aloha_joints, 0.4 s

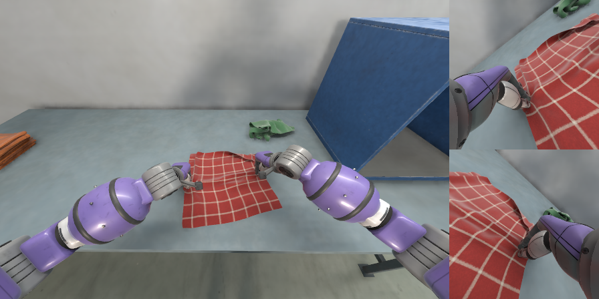R joints 59 41 -48 108 28 -66 37, 529 -138 817, 4 1 -100, 97 24 4, 0, tips 15 37 126, 21 53 126, 4 51 127, -13 47 122. L joints 55 41 -52 120 13 -82 62, 479 138 816, 4 0 -100, -100 -7 -4, 0, tips 15 -38 126, 21 -48 125, 4 -49 126, -13 -47 122. Torso joints 422. Base. Head 0 45. Camera 170 0 1306, 71 0 -71, 0 -100 0
[0.956, 0.714, -0.904, 2.091, 0.230, -1.432, 1.083, 0.00, 0.015, -0.038, 0.126, 0.021, -0.048, 0.125, 0.004, -0.049, 0.126, -0.013, -0.047, 0.122, 1.030, 0.713, -0.840, 1.887, 0.488, -1.153, 0.653, 0.00, 0.015, 0.037, 0.126, 0.021, 0.053, 0.126, 0.004, 0.051, 0.127, -0.013, 0.047, 0.122, 0.422, 0.000, 0.000, 0.000, -0.001, 0.784]

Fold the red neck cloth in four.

[0.953, 0.714, -0.907, 2.085, 0.225, -1.428, 1.084, 0.00, 0.021, -0.081, 0.102, 0.018, -0.026, 0.113, 0.006, -0.035, 0.118, -0.013, -0.047, 0.122, 1.025, 0.714, -0.842, 1.883, 0.485, -1.149, 0.654, 0.00, 0.021, 0.085, 0.098, 0.019, 0.025, 0.111, 0.006, 0.034, 0.117, -0.013, 0.047, 0.122, 0.422, 0.000, 0.000, 0.000, -0.001, 0.785]
